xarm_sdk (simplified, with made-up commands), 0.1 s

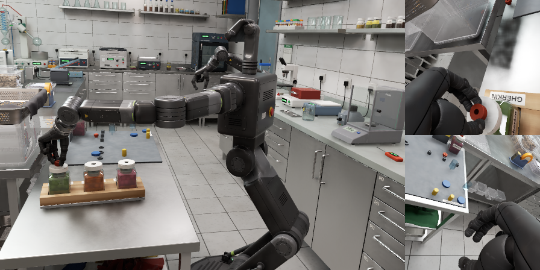R 397 -336 304, 0 0 -100, 97 25 0, 30, tips 15 25 125, 24 69 126, 6 69 125, -10 40 66, -21 39 60. L 423 660 151, 1 1 -100, -99 11 -1, 17, tips 15 -29 125, 24 -62 126, 6 -60 124, -10 -42 58, -22 -41 53. Base. Camera -530 1485 585, 43 -86 -26, -89 -45 5
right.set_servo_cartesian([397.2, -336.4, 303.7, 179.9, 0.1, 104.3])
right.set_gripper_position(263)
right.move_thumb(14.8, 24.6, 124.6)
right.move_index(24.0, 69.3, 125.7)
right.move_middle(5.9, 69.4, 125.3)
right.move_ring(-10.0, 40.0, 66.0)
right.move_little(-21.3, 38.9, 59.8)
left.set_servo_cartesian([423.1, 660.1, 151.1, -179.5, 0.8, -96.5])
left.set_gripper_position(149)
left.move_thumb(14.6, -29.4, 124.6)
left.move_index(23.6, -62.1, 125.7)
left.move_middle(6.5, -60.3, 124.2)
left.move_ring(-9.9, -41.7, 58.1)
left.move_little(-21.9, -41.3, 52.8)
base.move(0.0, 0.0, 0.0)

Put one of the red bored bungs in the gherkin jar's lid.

right.set_servo_cartesian([397.4, -336.2, 303.7, 179.9, 0.0, 104.3])
right.set_gripper_position(267)
right.move_thumb(15.0, 24.3, 125.0)
right.move_index(24.0, 69.4, 125.7)
right.move_middle(5.8, 69.5, 125.4)
right.move_ring(-10.3, 40.8, 65.3)
right.move_little(-21.0, 38.9, 59.9)
left.set_servo_cartesian([423.1, 660.3, 150.9, -179.5, 0.9, -96.5])
left.set_gripper_position(15)
left.move_thumb(15.5, -35.2, 123.4)
left.move_index(23.1, -57.3, 124.2)
left.move_middle(6.6, -59.1, 123.6)
left.move_ring(-10.0, -41.7, 58.1)
left.move_little(-21.1, -41.4, 52.2)
base.move(-0.1, 0.1, 0.0)
